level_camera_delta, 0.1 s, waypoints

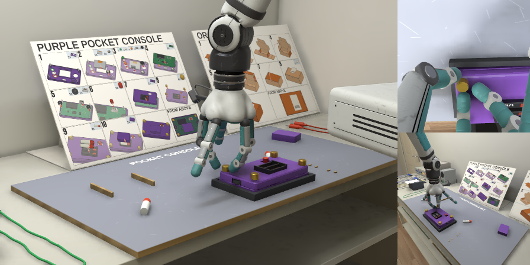R 61 363 1182, 0 100 0, 98 0 -21, 22, tips 0 -19 147, 112 -36 130, 11 15 147, -11 15 147, -112 -36 130. Base. Camera 424, 1 25 97, 100 -2 0

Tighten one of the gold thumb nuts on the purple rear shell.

R501489499500495500501t500501500i501499499m500499500r500500500l500500500 B500500500
